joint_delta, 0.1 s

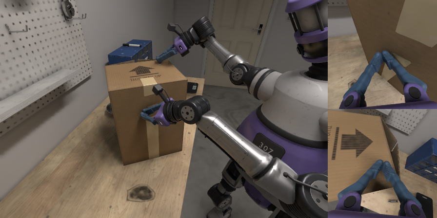R joints 18 107 22 133 -102 92 73, 389 -440 391, 69 -43 -58, -53 -85 0, 0. L joints 81 -8 -67 70 -117 47 31, 548 -263 270, 36 -81 -46, -79 -53 31, 0. Torso joints 272. Camera 749 216 649, -41 -71 -57, -86 50 0

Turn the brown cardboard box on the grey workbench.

R449572538521551470574500 L497483519434544480447501
